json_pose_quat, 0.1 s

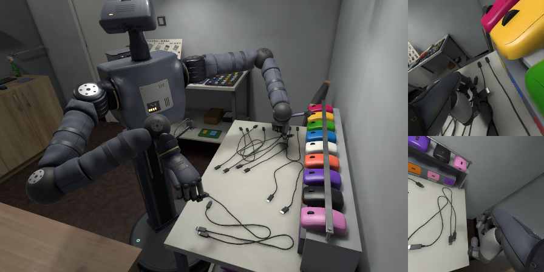R 495 -137 161, 0 0 -100, 100 -1 0, 12, tips 17 27 106, 18 66 108, 6 43 74, -10 40 66, -21 39 59. L 381 481 33, 4 9 -100, 65 -76 -4, 0, tips 18 -38 106, 20 -51 108, 7 -44 67, -10 -41 59, -21 -40 54. Base. Camera 947 -409 672, -69 51 -51, 63 77 -8
{"right": {"position": [0.495, -0.137, 0.161], "rotation": [0.000, 0.711, 0.703, 0.000], "gripper": 0.012, "thumb": [0.017, 0.027, 0.106], "index": [0.018, 0.066, 0.108], "middle": [0.006, 0.043, 0.074], "ring": [-0.010, 0.040, 0.066], "little": [-0.021, 0.039, 0.059]}, "left": {"position": [0.381, 0.481, 0.033], "rotation": [0.032, -0.936, -0.348, -0.036], "gripper": 0.000, "thumb": [0.018, -0.038, 0.106], "index": [0.020, -0.051, 0.108], "middle": [0.007, -0.044, 0.067], "ring": [-0.010, -0.041, 0.059], "little": [-0.021, -0.040, 0.054]}, "base": [0.000, 0.000, 0.000]}

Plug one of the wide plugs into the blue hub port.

{"right": {"position": [0.494, -0.137, 0.161], "ring": [-0.010, 0.040, 0.067]}, "left": {"position": [0.402, 0.488, 0.034], "rotation": [0.031, -0.950, -0.307, -0.043], "thumb": [0.019, -0.046, 0.102], "index": [0.021, -0.043, 0.103], "middle": [0.007, -0.045, 0.065], "ring": [-0.010, -0.041, 0.058], "little": [-0.021, -0.041, 0.053]}}
